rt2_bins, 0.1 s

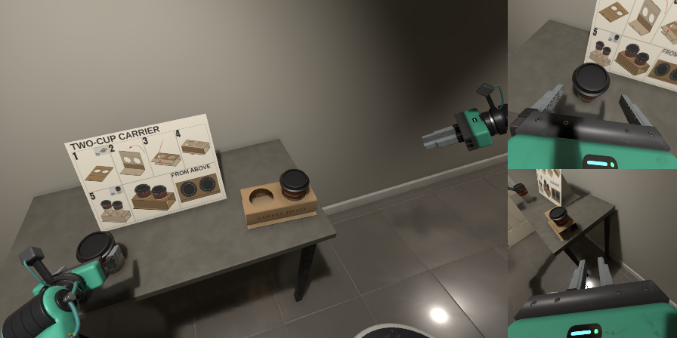R 509 -258 221, 59 52 -62, 65 -76 -1, 22. L 711 660 139, 78 -9 -61, -11 -99 1, 110. Base. Camera 278 420 689, 63 -32 -71, -50 -86 -6

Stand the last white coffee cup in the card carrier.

0 128 128 128 128 128 128 203 134 128 125 128 128 128 1 128 128 128
